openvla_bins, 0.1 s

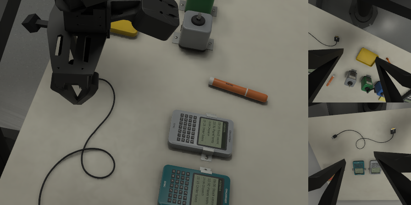R -96 -29 543, -8 59 80, -3 -80 59, 59. L -130 -256 745, -12 58 80, 0 -81 59, 66. Camera 1448, 9 -57 -82

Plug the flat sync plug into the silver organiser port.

130 126 132 129 127 130 225 128 128 128 128 128 128 255
